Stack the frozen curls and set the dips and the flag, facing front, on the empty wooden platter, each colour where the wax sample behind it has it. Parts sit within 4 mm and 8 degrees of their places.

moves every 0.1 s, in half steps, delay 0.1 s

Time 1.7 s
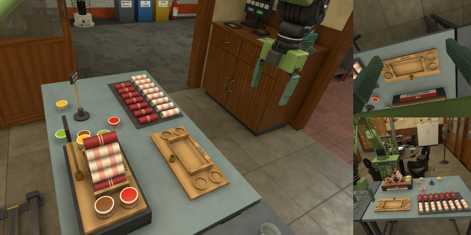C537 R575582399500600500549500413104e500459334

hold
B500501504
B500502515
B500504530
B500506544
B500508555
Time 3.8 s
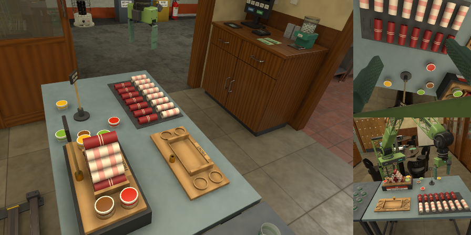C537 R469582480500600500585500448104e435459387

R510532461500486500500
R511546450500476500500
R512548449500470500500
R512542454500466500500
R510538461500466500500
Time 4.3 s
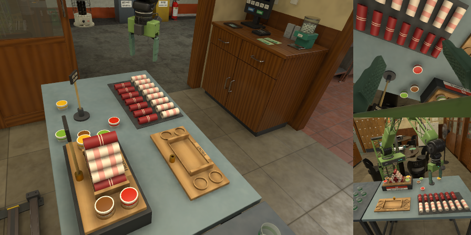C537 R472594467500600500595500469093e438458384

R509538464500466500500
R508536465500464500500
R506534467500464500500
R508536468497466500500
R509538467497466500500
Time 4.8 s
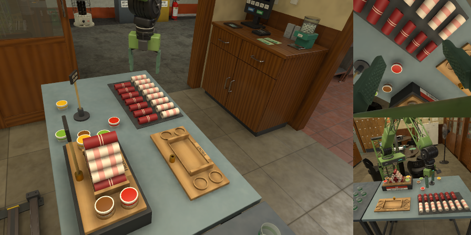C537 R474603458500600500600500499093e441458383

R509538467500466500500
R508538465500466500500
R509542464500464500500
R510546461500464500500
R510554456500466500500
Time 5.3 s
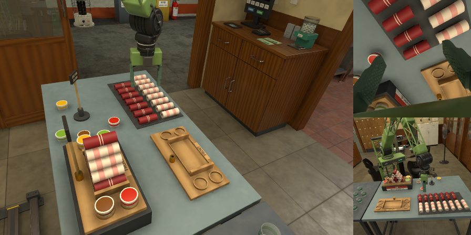C537 R477616447500600500594500535093e446461383

R512562452500468500500
R512566454500476500500
R508558460500486500500
R507542474500494500500
R504528486
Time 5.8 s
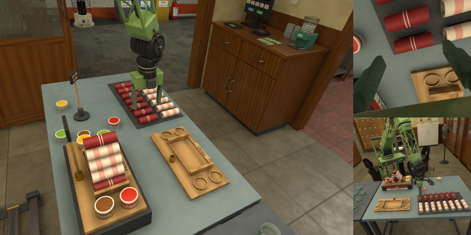C537 R479630437500600500585500552093e452466385

R501514494
hold
hold
hold
hold
R501516502
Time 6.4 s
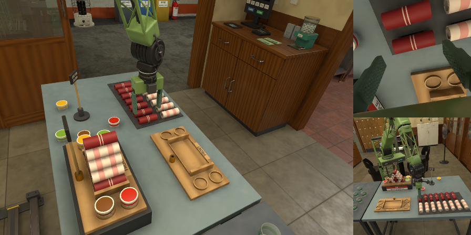C537 R480633436500600500585500552093e454468386

R505532503
R505542503
R501542502
R498538501
R500532500
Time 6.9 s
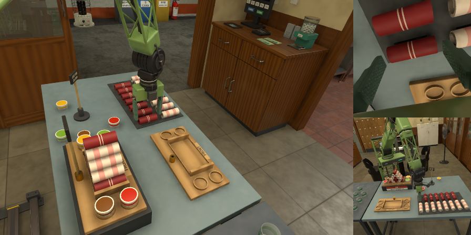C537 R480643436500600500585500552093e456476391

R500522500
R500514500
hold
hold
R500500500500500500482
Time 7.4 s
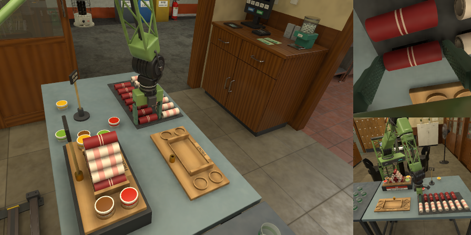C537 R480646436500600500585500552093e457479392

hold
hold
hold
R502498499
R505488496
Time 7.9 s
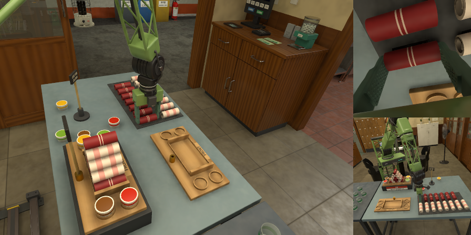C537 R480646436500600500585500552077e457479392

R510474490
R526464469
R544460446
R557464431500502500500
R563470426
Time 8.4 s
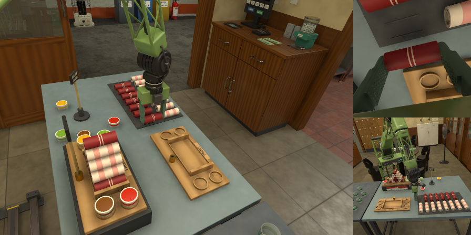C537 R489637425500600500586500552077e463470382

R566476423
R566478423498502501500
R567482420
R567486420500502500500
R568490419
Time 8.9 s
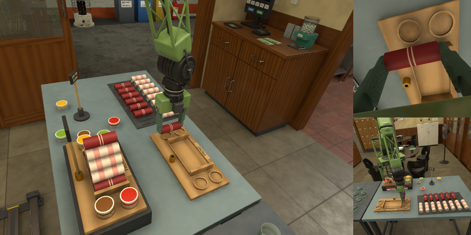C537 R506632406499600500586500551077e474465370

R568494419499502498500
R568500419
R565504421500502500500
R557510431
R547518444
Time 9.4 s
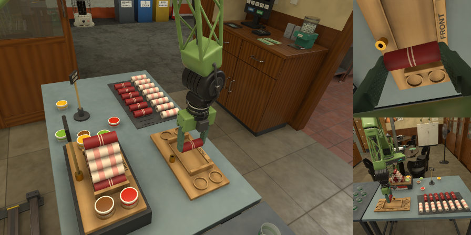C537 R525632382500600501587500549077e491463352

R531520465
R516518482
R506510495
hold
hold
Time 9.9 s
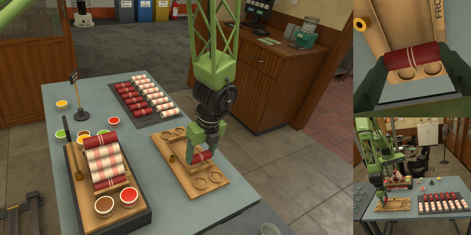C537 R530636377500600500587500549077e496466349

R500500500
R500502500
R500508500
R500516500
R500526500
R500530500
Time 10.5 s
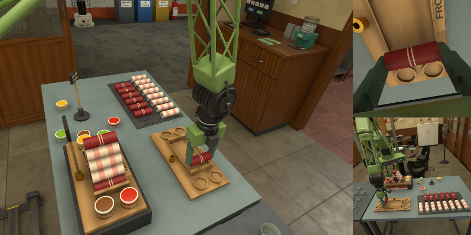C537 R530638377500600500587500549077e497467350

R500526500
R500518500
R500512500
R500506500499500498509
R500502500
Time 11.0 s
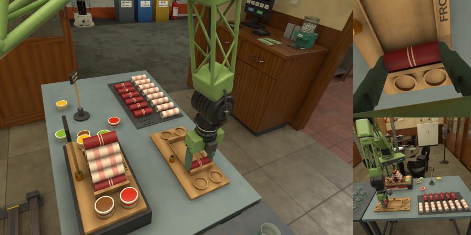C537 R530644377500600500587500549077e499472352

hold
hold
R500498500
R500486500
R498472501
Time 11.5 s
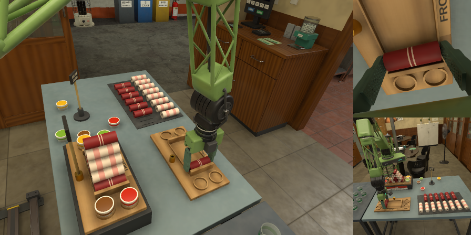C537 R530644377500600500587500549086e499472352

R496456508
R492446522500500500507
R482452548
R472468574
R468482590
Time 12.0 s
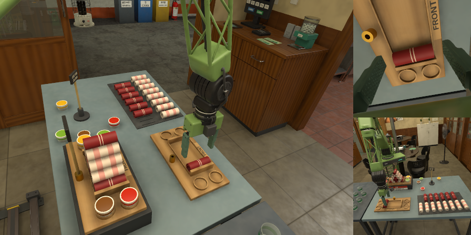C537 R527632385500600500587500549093e492464352

R466486595501498502500
R464492596
R464498596500498500500
R463500597500498500500
R466502597500498500500
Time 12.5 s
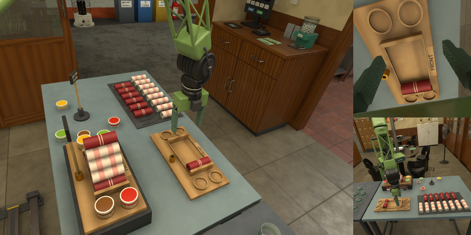C537 R518629411500600500586500551093e480466365

R464508596500498500500
R464512596
R466516595502498499500
R468520590
R470522581501498502500
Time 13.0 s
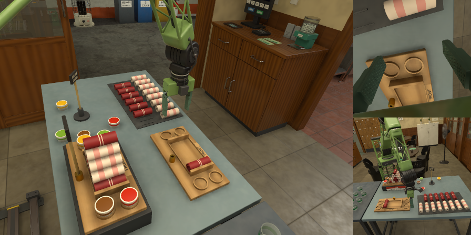C537 R508632437500600499585500552093e471474380

R475524564
R486522543
R490516523502500499500
R498508510
hold
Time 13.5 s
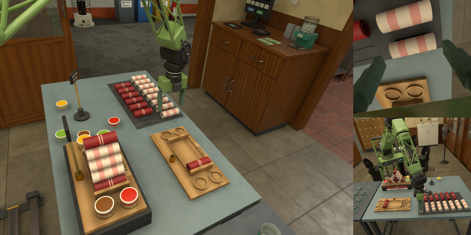C537 R503638450500600500585500553093e466483390

hold
hold
hold
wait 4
R502516499
R502532499500502500500
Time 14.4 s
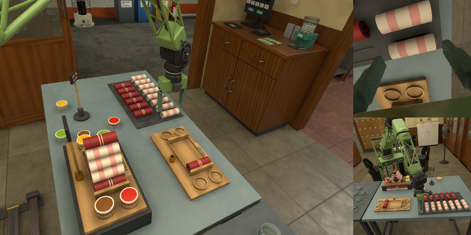C537 R503639450500600500585500553093e467484390

R500538500
R500530500
R500520500
R500512500
R500506500
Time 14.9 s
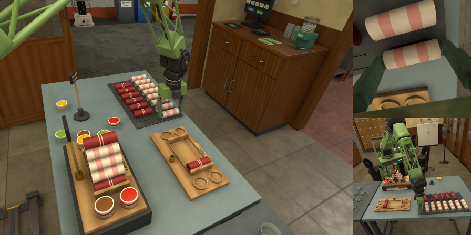C537 R503646450500600500586500552093e468489392

hold
R500500500500500500482
hold
hold
hold
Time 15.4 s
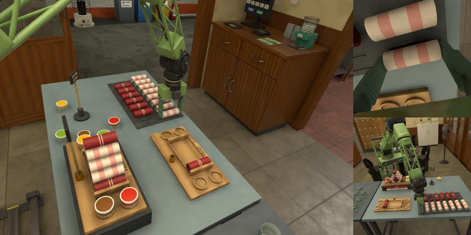C537 R503646450500600500586500552080e468489393

hold
hold
R502494496
R502480490
R510468471
R520458442
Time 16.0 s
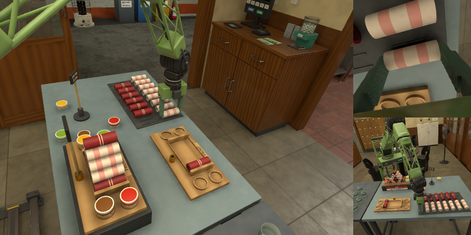C537 R504645449500600500586500552077e468487391

R530458419
R533462407500502500500
R535470400
R536474399498502501500
R537480396498502501500
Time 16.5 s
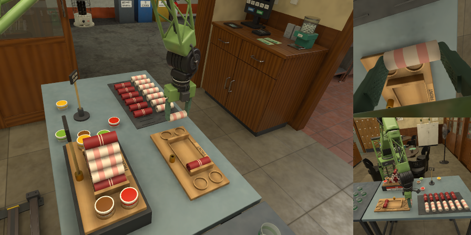C537 R511634428500600500586499551077e474473377

R537486396500502500500
R537490396500502500500
R537494396
R534502403497502500500
R530508414
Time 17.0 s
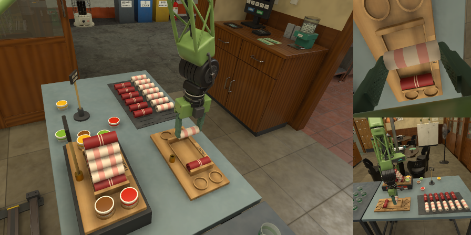C537 R521631399500600501587500550077e484465360

R522514436
R513518462500500500500
R506516482
hold
hold
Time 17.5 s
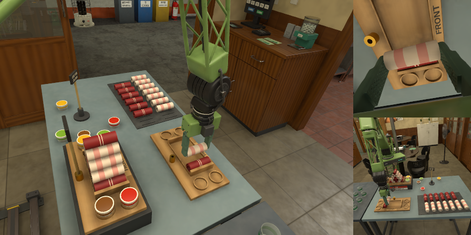C537 R526634384500600500587500549077e492465353

hold
hold
R500514500
R500526500
R501532502
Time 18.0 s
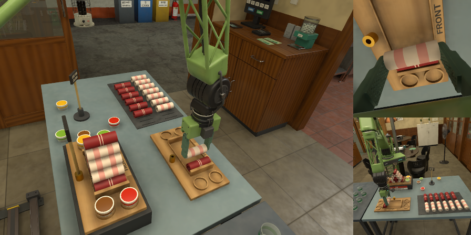C537 R526636383500600500587500549077e492466353

R500530500
R500526500
R500520500
R500512500
R500506500500502500509
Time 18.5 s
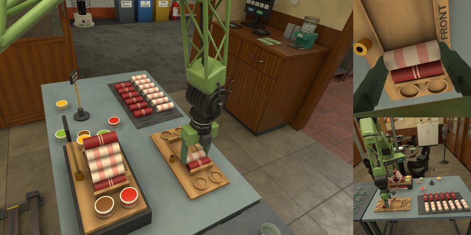C537 R526643383500600500587500549077e495472356

R500502500
hold
hold
R500498500
R500486500
R498472501
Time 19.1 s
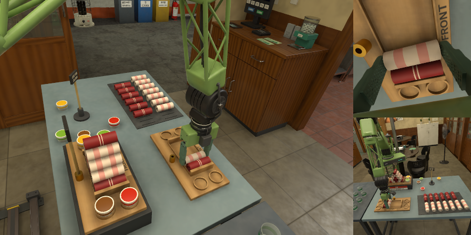C537 R527643384500600500588500548086e495471356

R490454510
R480446524500498500507
R462454546
R445470565
R436482577
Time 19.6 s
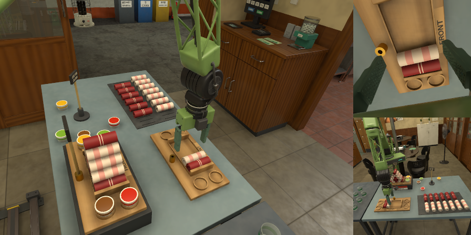C537 R520632391500600500587500549093e488464356

R433488580500498500500
R432494581
R432498581500498500500
R432500581501496502500
R433504583
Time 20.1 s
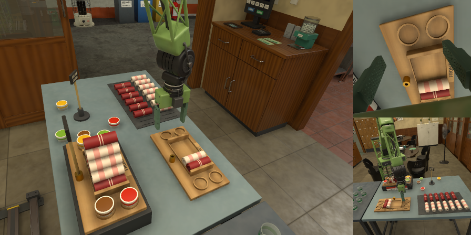C537 R502629413500600500586500550093e472463370

R433508580500498500500
R432510581500498500500
R433514580
R435518579500498500500
R443522569
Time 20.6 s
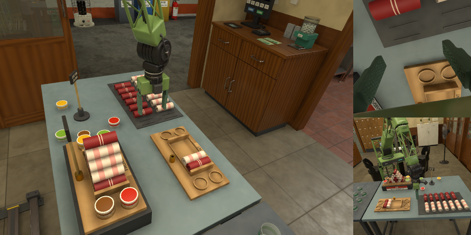C537 R482633437500600499585500552093e454470386

R453524556
R471522537
R484518521
R493508508
hold
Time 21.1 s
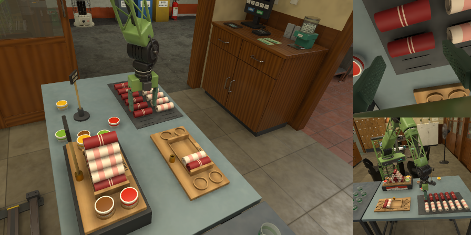C537 R474638447500600499585500553093e449475393

R500500500
hold
R500504500
R498516501
R498530501501502502500
R500534500
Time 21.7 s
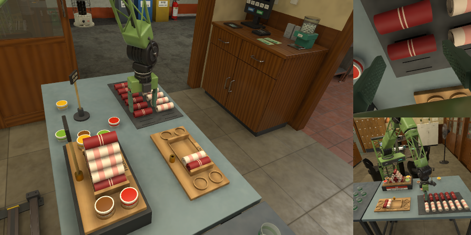C537 R474641447500600500585500552093e450478395

R500530500
R500520500
R500514500
hold
hold
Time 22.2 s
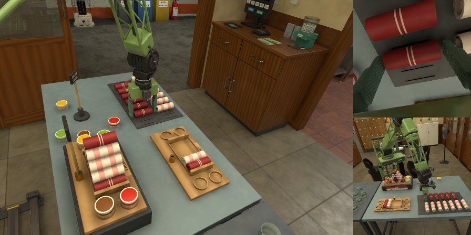C537 R474646447499600500585500552093e451481397

R500500500500500500482
hold
hold
hold
R500498500
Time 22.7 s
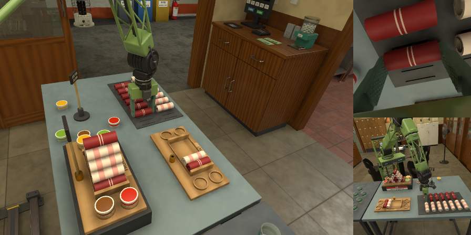C537 R474646447499600500585500552078e451481397

R503488495
R508476488
R526466471
R543462452
R558462435
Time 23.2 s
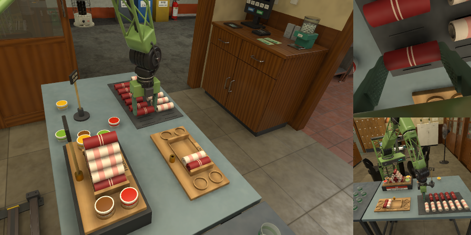C537 R478641442500600500585500552077e452477393

R562466427500502500500
R565472424
R565476424499502498500
R566482426499502498500
R566484423
